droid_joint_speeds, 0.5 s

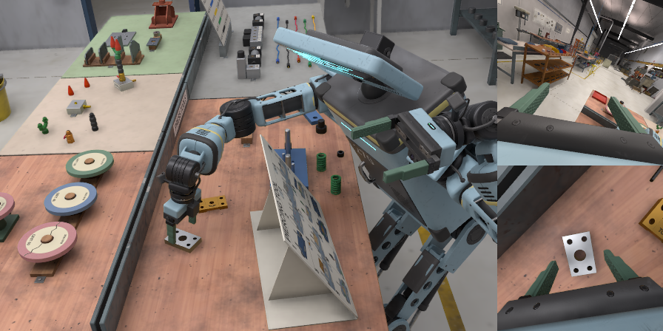R joints 113 12 -83 59 -107 93 99, 655 -119 50, 10 -14 -99, -80 -60 0, 86. L joints 73 80 23 129 77 -76 -137, 412 410 512, 99 -11 -7, -10 -98 16, 110. Torso joints 373. Base. Camera 890 1072 1013, -30 -79 -54, -92 39 -7

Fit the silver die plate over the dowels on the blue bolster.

[0.00, -0.01, 0.00, -0.04, 0.00, 0.00, 0.01, 0.22, 0.00, 0.00, 0.00, 0.00, 0.00, 0.00, 0.00, 0.00, 0.000, 0.000, 0.000, 0.000]
